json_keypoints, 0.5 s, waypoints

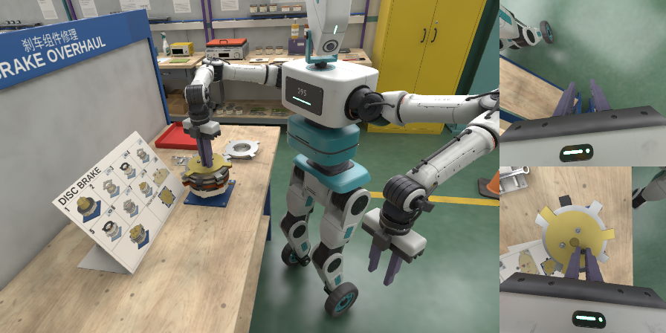R 504 -93 159, 0 1 -100, -47 88 1, 12. L 299 521 68, -1 1 -100, 0 100 1, 36. Base. Camera 792 772 707, -40 -74 -54, -86 50 -6
{"right": {"points": [504.7, -93.7, 279.1, 511.9, -107.1, 159.0, 496.7, -78.6, 159.2]}, "left": {"points": [300.1, 520.0, 188.1, 299.2, 548.6, 68.2, 299.1, 492.6, 68.0]}, "base": [0.0, 0.0, 0.000]}

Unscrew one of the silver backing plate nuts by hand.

{"right": {"points": [504.6, -92.8, 279.1, 508.5, -116.2, 159.1, 500.1, -69.6, 159.1]}, "left": {"points": [300.2, 519.9, 187.9, 299.3, 548.5, 68.0, 299.3, 492.5, 67.8]}, "base": [-0.2, 0.0, 0.000]}
